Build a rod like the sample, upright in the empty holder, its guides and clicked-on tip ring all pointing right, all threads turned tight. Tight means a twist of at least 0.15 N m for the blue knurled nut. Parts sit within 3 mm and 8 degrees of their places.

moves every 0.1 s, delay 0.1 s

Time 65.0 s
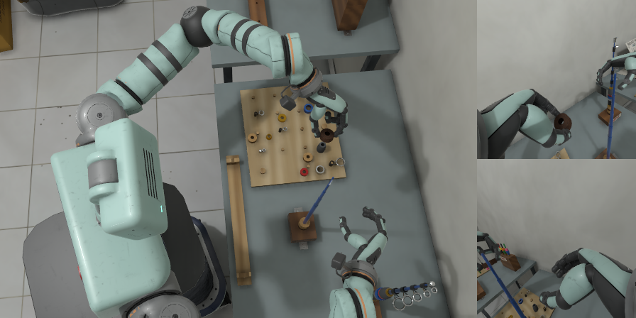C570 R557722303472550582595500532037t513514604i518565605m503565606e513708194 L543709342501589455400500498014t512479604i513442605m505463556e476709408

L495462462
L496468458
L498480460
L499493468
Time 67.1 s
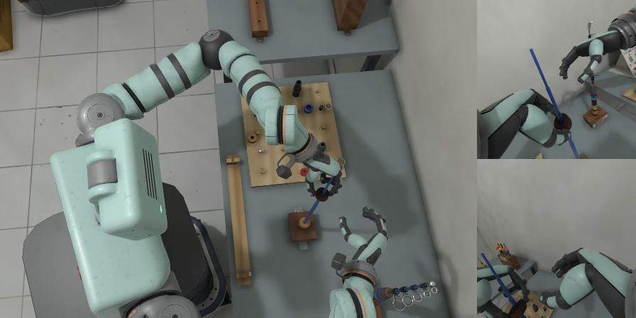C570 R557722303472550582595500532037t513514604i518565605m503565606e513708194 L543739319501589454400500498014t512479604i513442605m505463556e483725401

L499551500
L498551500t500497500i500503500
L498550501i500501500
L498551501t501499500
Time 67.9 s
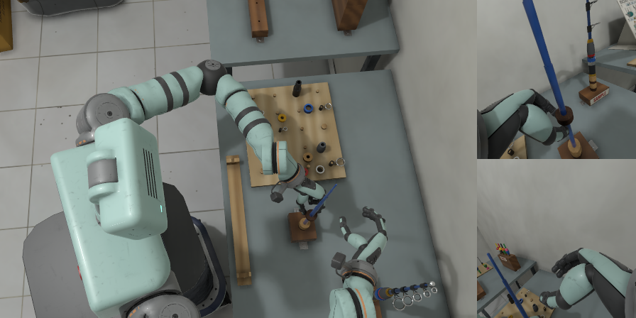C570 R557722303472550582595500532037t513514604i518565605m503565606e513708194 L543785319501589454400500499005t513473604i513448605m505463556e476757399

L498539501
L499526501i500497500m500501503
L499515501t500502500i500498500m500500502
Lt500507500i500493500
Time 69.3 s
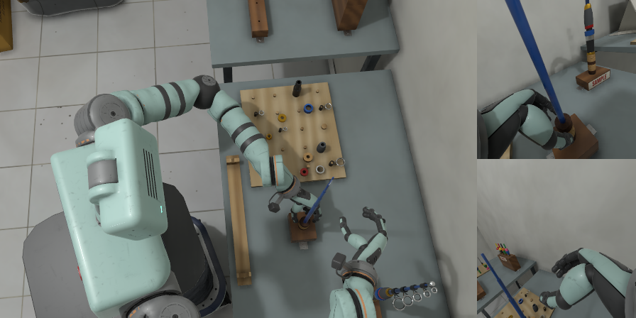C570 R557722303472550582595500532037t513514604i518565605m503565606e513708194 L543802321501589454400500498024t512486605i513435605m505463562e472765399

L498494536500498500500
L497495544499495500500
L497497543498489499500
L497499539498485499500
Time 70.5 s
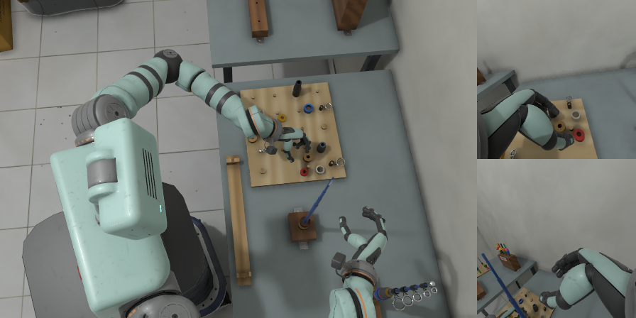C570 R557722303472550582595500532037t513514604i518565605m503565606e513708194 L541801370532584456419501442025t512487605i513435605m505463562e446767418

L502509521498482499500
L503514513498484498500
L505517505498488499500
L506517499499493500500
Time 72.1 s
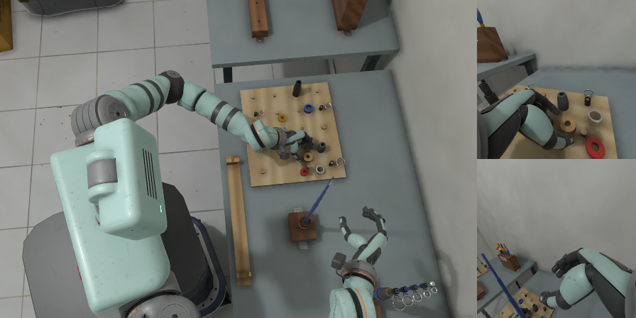C570 R557722303472550582595500532037t513514604i518565605m503565606e513708194 L548818373545582463437500423022t513485605i513436605m505463562e448778407

L502505497t500498500i500502500m499500500
Lt500501500m500500501
hold
Lt500499500i500502500
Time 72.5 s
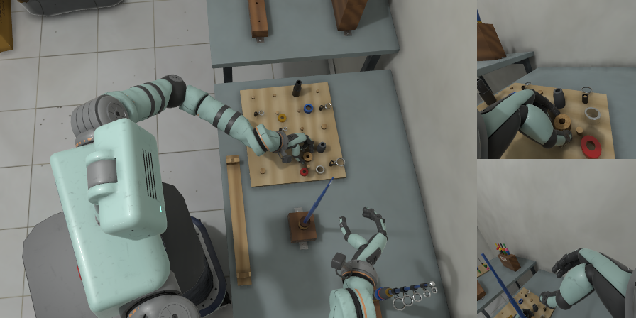C570 R557722303472550582595500532037t513514604i518565605m503565606e513708194 L549819372545582464437500422019t513482604i513438605m505463562e449779405

Lt500496500i500505500
hold
Lt500495500i500504500
Lt499497499i500503499m500500499
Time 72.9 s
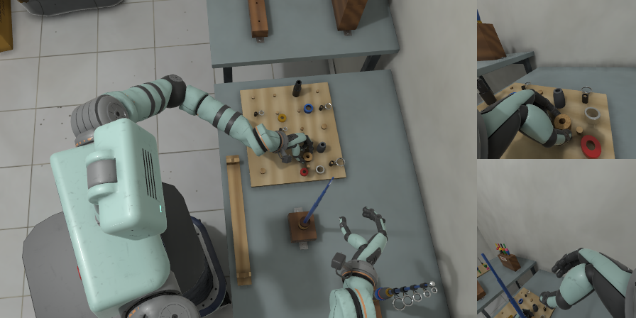C570 R557722303472550582595500532037t513514604i518565605m503565606e513708194 L549819372545582464437500422015t513480605i513441606m505463563e449779405

Li500504499m500500497
Lt499496499i500505499
Lm500500497
Lm500500497
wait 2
L499495500
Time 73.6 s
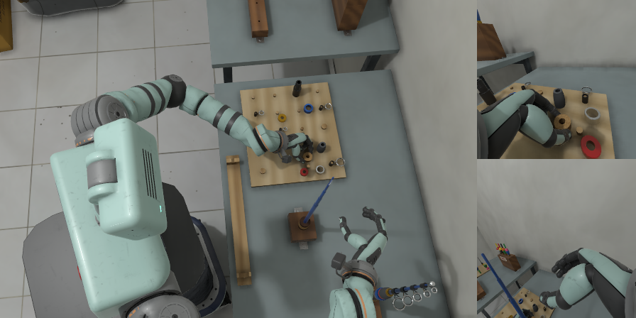C570 R557722303472550582595500532037t513514604i518565605m503565606e513708194 L549819372545582464437500422015t513480604i513442605m506463558e449779405

L499491500
L499484500
L499477498500501500500e505491506
L498466493500503500500e508486508
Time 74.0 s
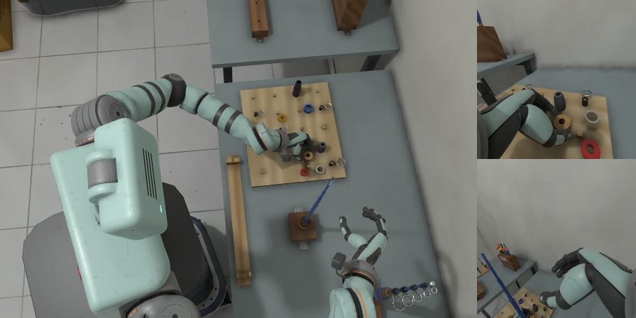C570 R557722303472550582595500532037t513514604i518565605m503565606e513708194 L549814372545582464437500422015t512480604i513442605m506463557e449777407

L497457489500506500500e509484510
L496452486500511500500e510480512
L496449485500515500500e511475514
L497448484500516500500t501495499e512471513
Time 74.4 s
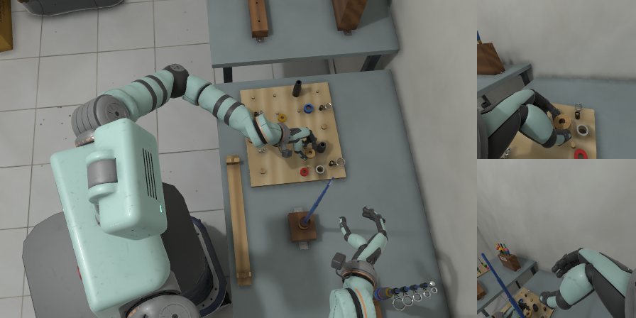C570 R557722303472550582595500532037t513514604i518565605m503565606e513708194 L548796367540582459428500431015t512480604i513442605m506463557e453768412

L497448484500516500500e514469511
L496448484500516500500i501505499
L496448483500517500500t501494499i501506499m500500499
L497448483499517500500
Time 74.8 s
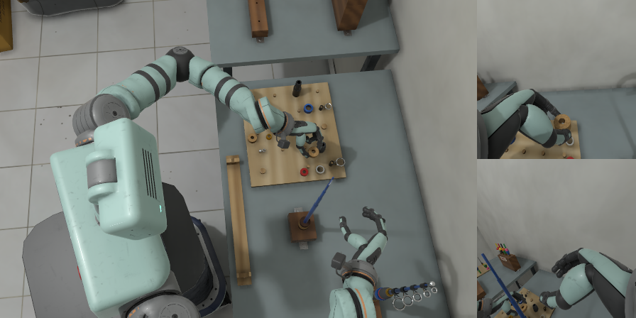C570 R557722303472550582595500532037t513514604i518565605m503565606e513708194 L547774359529582451413501450014t513480604i513442605m506463557e459755417

L497448483499516500500
L496449483500516500500m500500499
L496449482500516500500
L497449482500516500500t500495499i500505499
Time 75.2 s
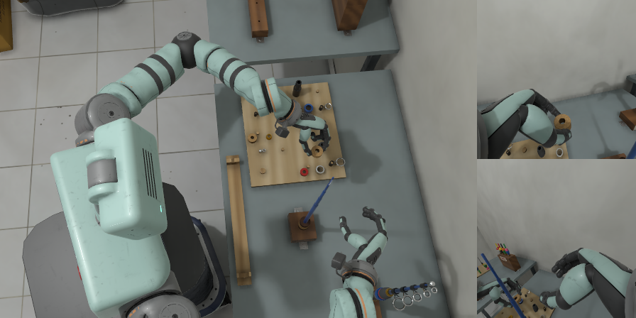C570 R557722303472550582595500532037t513514604i518565605m503565606e513708194 L545752351516582445404500473014t513480604i513443605m506463556e466741417

L497449482499516500500t500496499i500504499
L497449481499514500500t500495499i500505499
L496450481500511500500i501504499m500500501
L496450481500506500500t500496499
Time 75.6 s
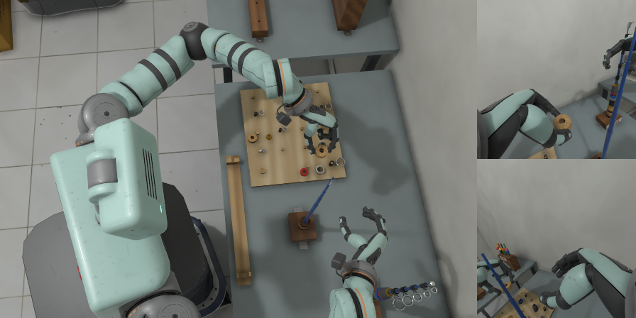C570 R557722303472550582595500532037t513514604i518565605m503565606e513708194 L544730343503582443400500495014t513480604i512442605m506463556e473727413

L495449480
L495449480499501500500e513468482
L496451479e512470480
L497459473e512469476
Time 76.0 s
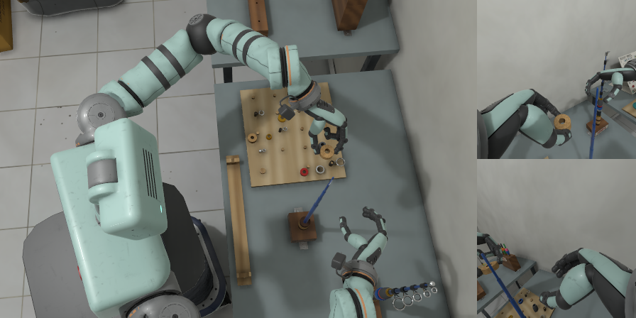C570 R557722303472550582595500532037t513514604i518565605m503565606e513708194 L543708334500582443400500499014t513480604i513442605m506463557e479711405

L498468468e512475474
L499482470
L499496476
L499500488
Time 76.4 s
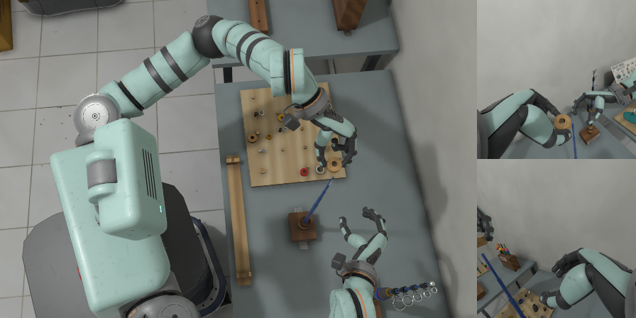C570 R557722303472550582595500532037t513514604i518565605m503565606e513708194 L543697321500582443400500499014t513480604i513442605m506463557e484703396

L499499497
hold
L498499501
L498501501
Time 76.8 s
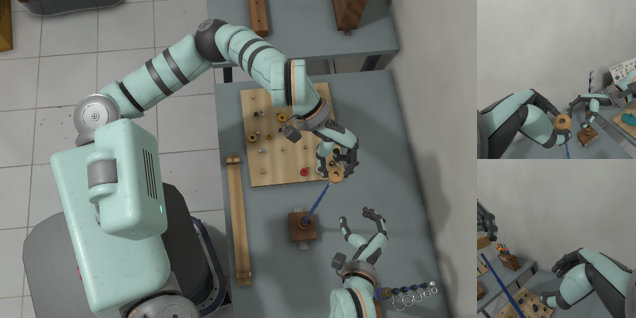C570 R557722303472550582595500532037t513514604i518565605m503565606e513708194 L543698319501582442400500499014t513480604i513442605m506463557e484703395

L498510501
L498522502
L498535502
L498546502
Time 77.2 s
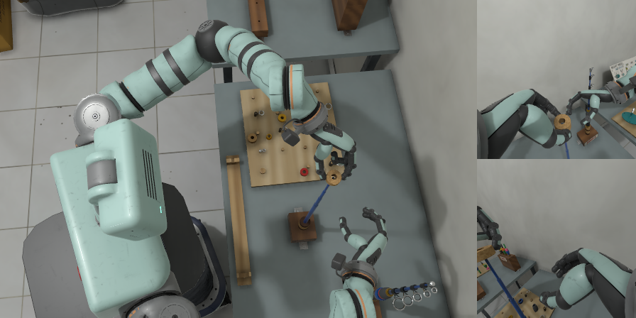C570 R557722303472550582595500532037t513514604i518565605m503565606e513708194 L543705319501582442400500499014t513480604i513442605m506463557e484710398

L499551501
L499552500e499540507
L498552500e498541505
L498552500e496540504
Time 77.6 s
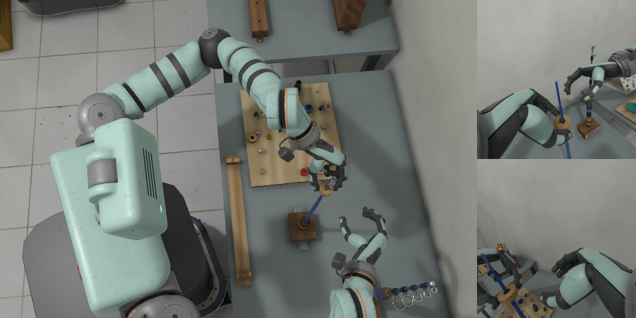C570 R557722303472550582595500532037t513514604i518565605m503565606e513708194 L543728319501582442400500499014t513480604i513442605m506463557e483726402

L498552501e494539503
L499552501e492539501
L499552500e491538499
L498552500e490538498
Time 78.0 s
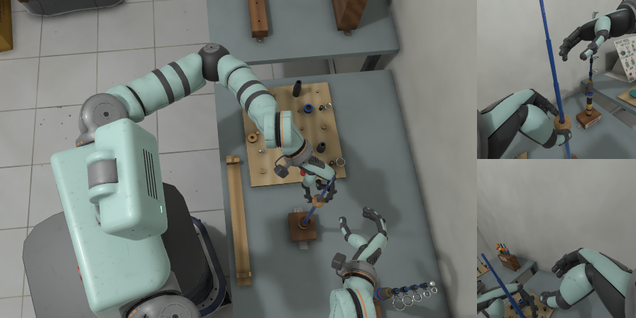C570 R557722303472550582595500532037t513514604i518565605m503565606e513708194 L543752319501582442400500499014t513480604i513442605m506463557e479743403

L498552501
L499552501
L499551501
L499551500
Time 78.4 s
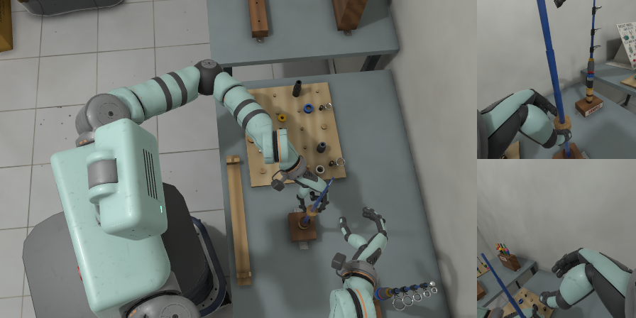C570 R557722303472550582595500532037t513514604i518565605m503565606e513708194 L543776319501582442400500499014t513480604i513442605m506463557e474759401

L498547500
L498540501t501496500
L499528501
L499516501t501497500i500503500
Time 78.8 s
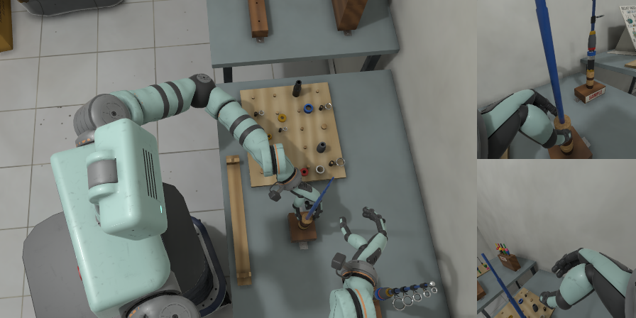C570 R557722303472550582595500532037t513514604i518565605m503565606e513708194 L543796319500582442400500499015t513480604i513442605m506463557e469769398

L499506500t500499500i500501500
L499500500t499500500i500499500
Lt499501500i500499500
Lt499502500i500498500
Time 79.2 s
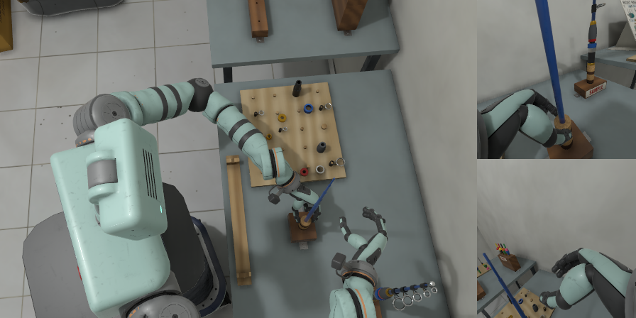C570 R557722303472550582595500532037t513514604i518565605m503565606e513708194 L543799319501582442400500499016t513481605i513441605m506463557e468770398

Lt500503500i500497500
Lt500505500i500496500
Lt500504500i500496500m500500502
Li500497500m500500504
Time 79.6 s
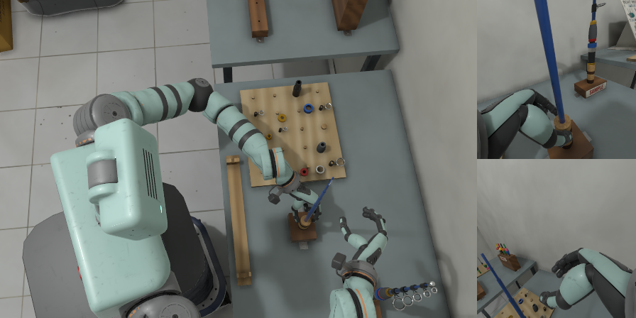C570 R557722303472550582595500532037t513514604i518565605m503565606e513708194 L543799319501582442400500499021t513484605i513438605m506463557e468770398

Lm500500504
Li500499500m500500503
Lm500500502
hold
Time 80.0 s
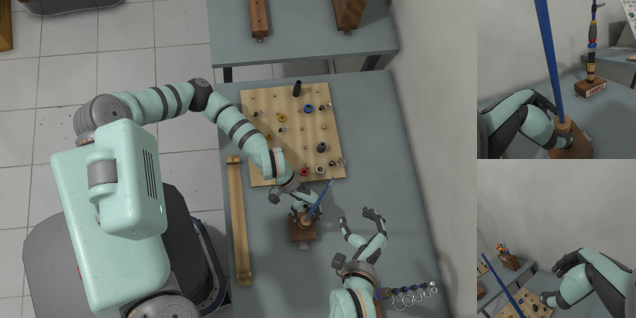C570 R557722303472550582595500532037t513514604i518565605m503565606e513708194 L543799319501582442400500499024t513486605i513436605m506463562e468770398

hold
L499496512t500501500i500499500
L498494525
L492495538
L486496547t500501500i500499500
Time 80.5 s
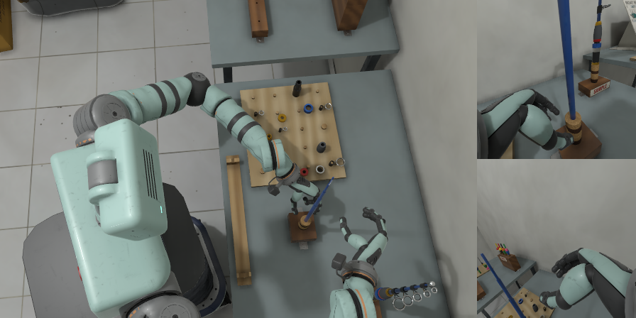C570 R557722303472550582595500532037t513514604i518565605m503565606e513708194 L542797329501582442400500499025t513486605i513435605m506463562e464768405

L481499549500501500500
L478500548500502500500
L476501548500503500500
L476502548
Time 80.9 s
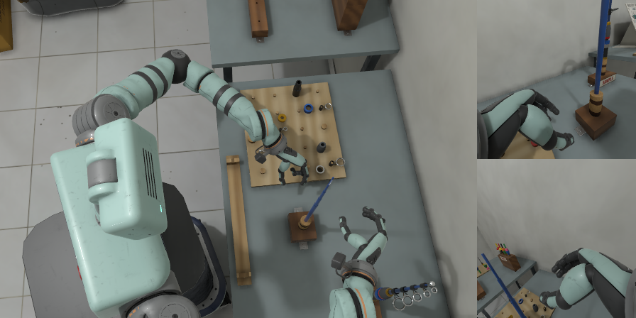C570 R557722303472550582595500532037t513514604i518565605m503565606e513708194 L533798350500582442400501501025t513487605i513434605m506463562e449762419

L477502548
L477502548500501500500
L476502548
L476502548
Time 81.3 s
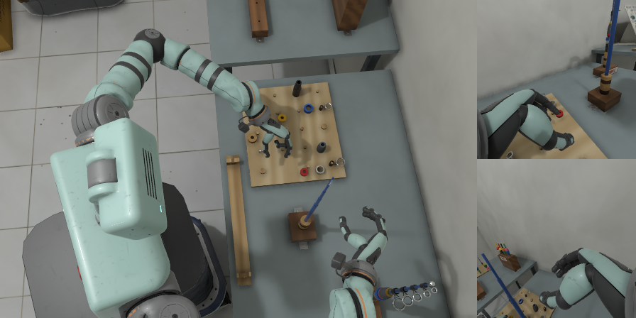C570 R557722303472550582595500532037t513514604i518565605m503565606e513708194 L522799371499582442400501502025t513487605i513434605m506463562e433753428

L477502547500501501500
L477503547
L477509542
L479517534
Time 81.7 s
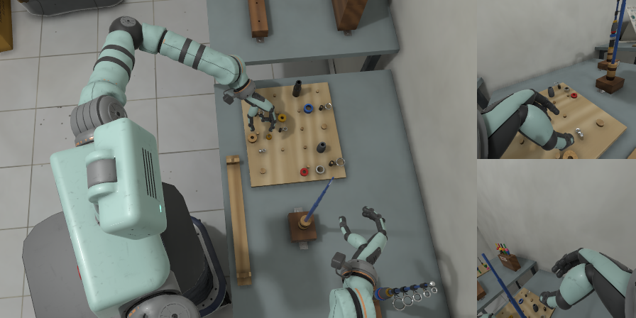C570 R557722303472550582595500532037t513514604i518565605m503565606e514708194 L513801389499582442400500502025t513487605i513434605m506463562e422748431

L486521516
L493520500
L497512495
hold
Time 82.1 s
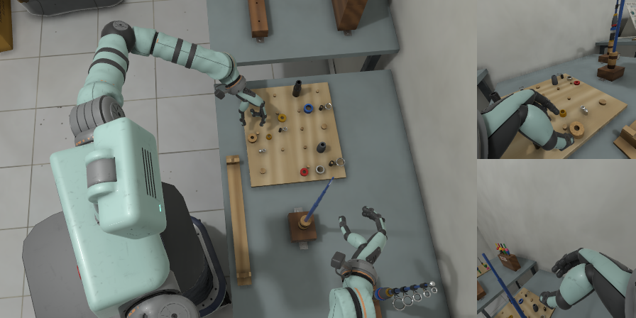C570 R557722303472550582595500532037t513514604i518565605m503565606e514708194 L508810395498581442400500503025t513487605i513434605m506463562e416752430

hold
hold
L499504496
L499510492
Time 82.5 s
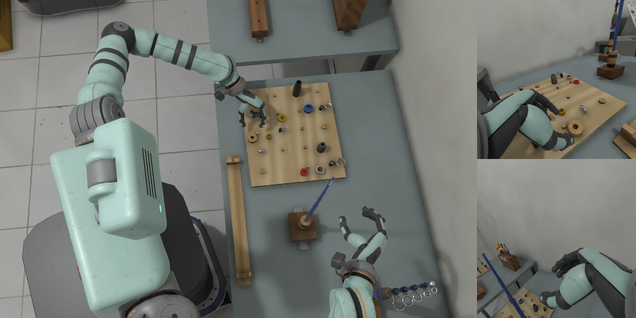C570 R557722303472550582595500532037t513514604i518565605m503565606e514708194 L508811394498582442400500503025t513487605i513434605m506463562e416753430

L499513489
L500513489t500497500i500503500
L499512489t500496500i500504500
L499510491t500494499i500506499m500500498
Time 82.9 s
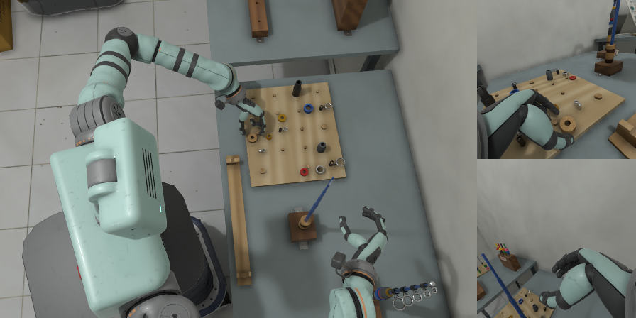C570 R557722303472550582595500532037t513514604i518565605m503565606e514708194 L508818389498582442400500503023t513485605i513436605m506463562e417757428

L499505495t500499500i500502500m499500500
L499501498
Lt500501500
Lt500498500i500502500m500500501
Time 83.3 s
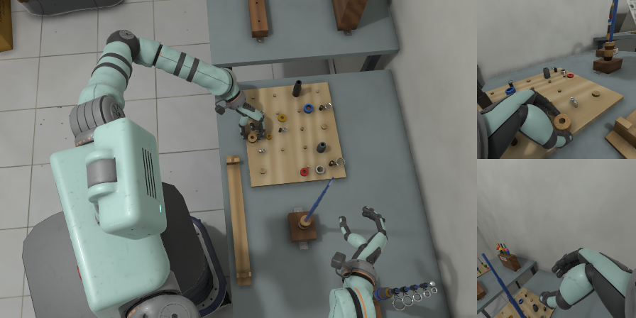C570 R557722303472550582595500532037t513514604i518565605m503565606e514708194 L508819388498582442400500503020t513484604i513439605m505463562e418758428

Lt500495500i500505500
hold
Lt500495500
Li500505499
Lt500495499i500506499m500500498
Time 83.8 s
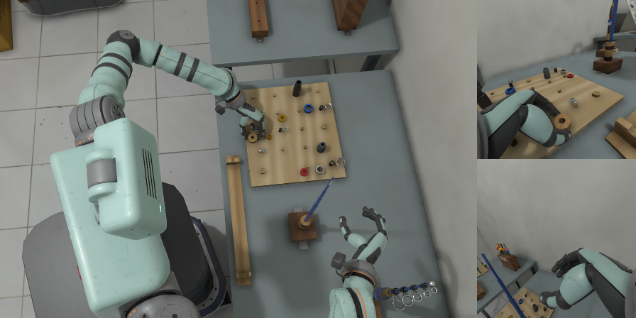C570 R557722303472550582595500532037t513514604i518565605m503565606e514708194 L508819388498582442400500503015t513480605i513441606m505464562e418758428

Lm500500497
Lt500495499i500506499
Lt501494499i501507499m500500497
L499499500m500500497
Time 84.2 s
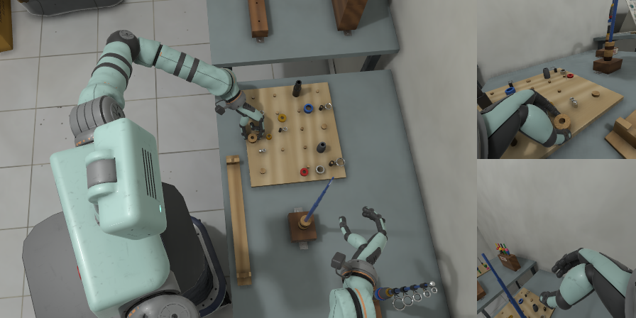C570 R557722303472550582595500532037t513514604i518565605m503565606e514708194 L508819388498582442400500503014t513480605i513442606m505463559e418758428

hold
Lt500495499i500504499
L499496500
L499491499
L500484499
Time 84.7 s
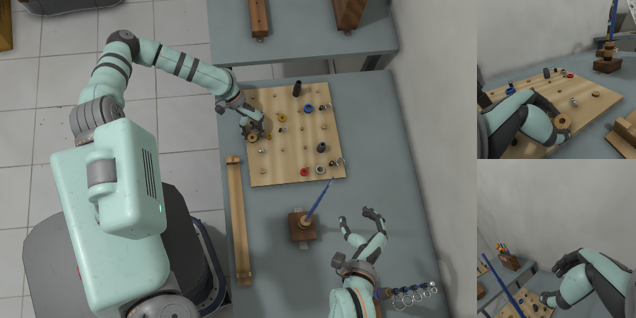C570 R557722303472550582595500532037t513514604i518565605m503565606e514708194 L508818388498582442400500503014t513479605i513442606m505463557e418757428

L501477497
L505468490
L509460484500499500500
L511455480
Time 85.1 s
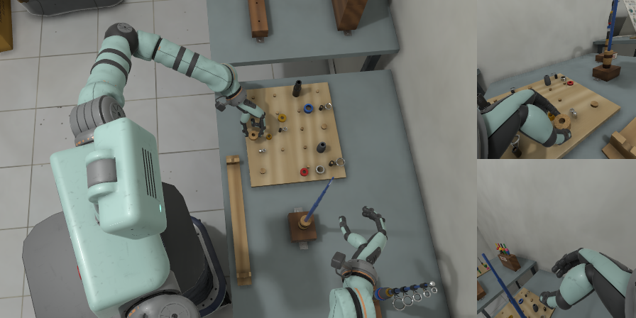C570 R557722303472550582595500532037t513514604i518565605m503565606e514708194 L509807385498582443400500503014t513479605i513442605m505463557e420749431

L512453478
L512453477500499500500
L512453478
L512452478499499499500i501506499
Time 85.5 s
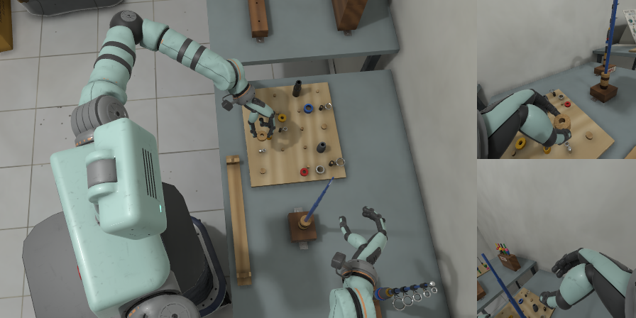C570 R557722303472550582595500532037t513514604i518565605m503565606e514708194 L515787376499582443400500501014t513479605i513442605m505463557e427741432

L512452477499499499500t501494499
L512453477500499500500
L512453477500499500500m500499499
L512453477t500494499
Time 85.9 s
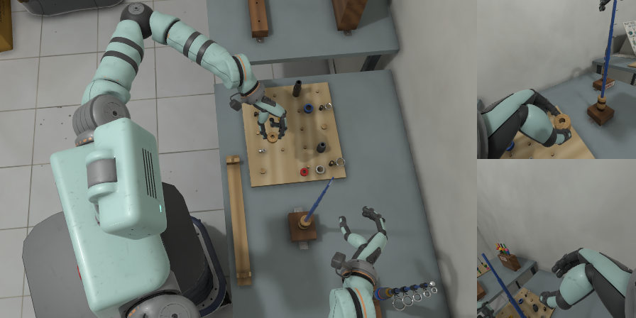C570 R557722303472550582595500532037t513514604i518565605m503565606e514708194 L521767366500582443400500499014t513479605i513442606m505463557e437733432

L512453476499499500500
L512453477
L511453477
L511453476
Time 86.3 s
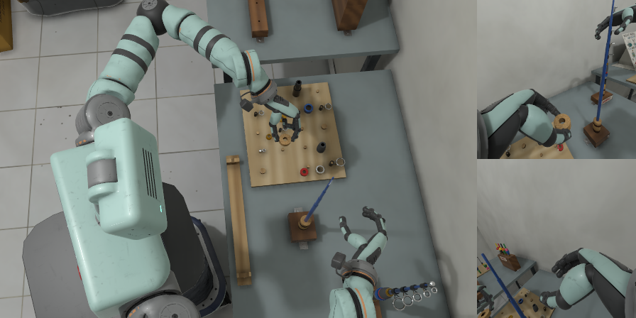C570 R557722303472550582595500532037t513514604i518565605m503565606e513708194 L527747356501582443400500498014t513479605i513442606m505463556e449725428

L511454476
L511454476
L511454476
L512454476t501495499
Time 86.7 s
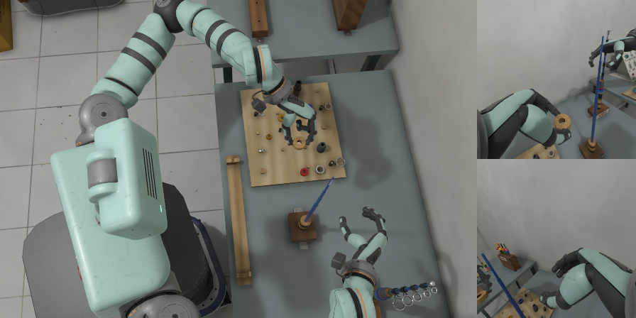C570 R557722303472550582595500532037t513514604i518565605m503565606e513708194 L533727346501582443400500498014t512479605i513442606m505463556e462713421

L512454475i500505499
L511454475m500501501
L510455475
L510462469
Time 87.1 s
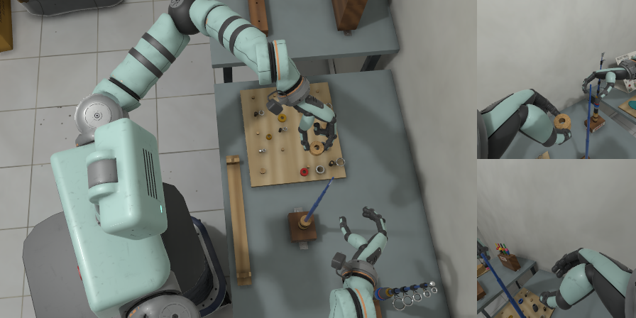C570 R557722303472550582595500532037t513514604i518565605m503565606e513708194 L539707335500582443400500498014t513479605i512442605m505463556e471701409

L509472464t500494499i501506499
L505486468m500500499
L502497476
L500500488t500495499i501505499
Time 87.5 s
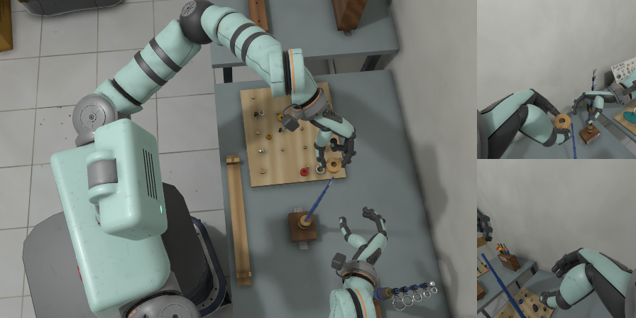C570 R557722303472550582595500532037t513514604i518565605m503565606e513708194 L543698321500582443400499498014t513479605i513442606m505463556e478694398

Lt500496499
Lm500500501
hold
hold
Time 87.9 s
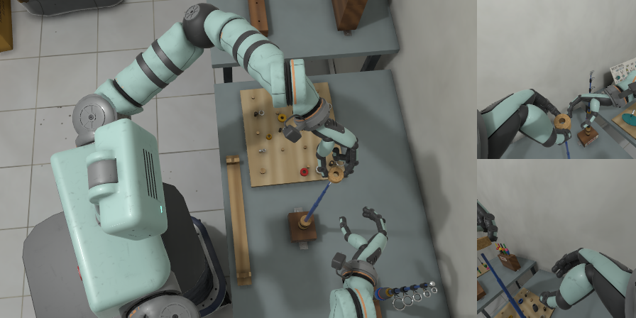C570 R557722303472550582595500532037t513514604i518565605m503565606e513708194 L543698319501582442400500498014t513480605i513442605m505464556e478694398

hold
L498510500
L498522500
L498535501
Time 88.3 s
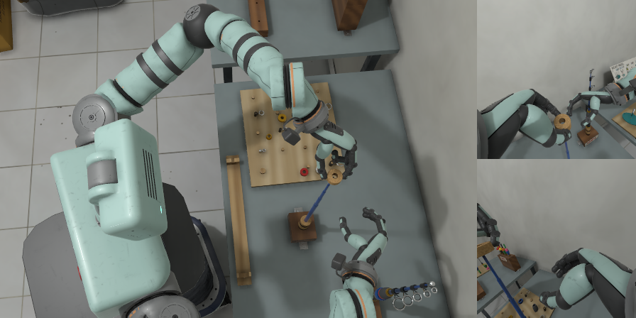C570 R557722303472550582595500532037t513514604i518565605m503565606e513708194 L543703318501582442400500498014t513480604i513442605m505463557e479697399

L499545502
L499549501
L498550500
L498551501
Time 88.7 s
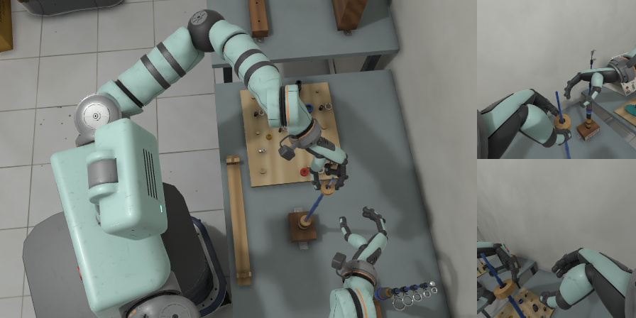C570 R557722303472550582595500532037t513514604i518565605m503565606e513708194 L543725319501582442400500498014t513480604i513442605m505463557e479709404

L498550501
L498550500
L499550500
L499551501
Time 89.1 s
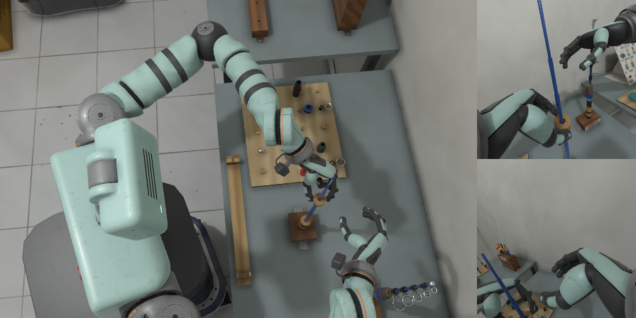C570 R557722303472550582595500532037t513514604i518565605m503565606e513708194 L543747318501582442400500498014t513480604i513442605m505463557e480723406

L498551501
L498550501
L499550500
L499550501
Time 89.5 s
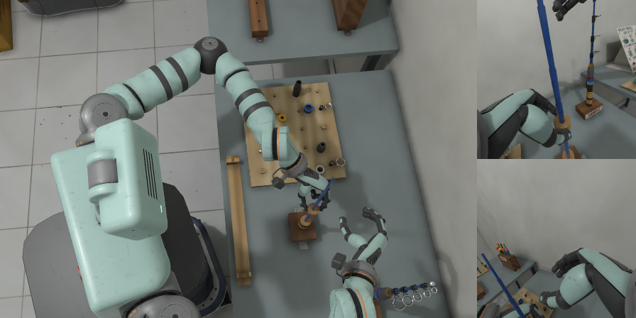C570 R557722303472550582595500532037t513514604i518565605m503565606e513708194 L543771319501582442400500498014t513480604i513442605m505463557e478739406

L498549501
L499545501t502495499i500504499
L499538500
L498526500
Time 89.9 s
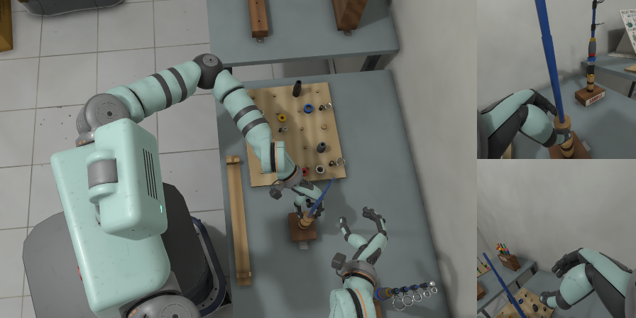C570 R557722303472550582595500532037t513514604i518565605m503565606e513708194 L543791319501582442400500498014t513479604i513442605m505463557e475753404

L498515500t500496499i500503499
L499506501t499499500i500501500
Lt499501500i500499500
Lt499502500
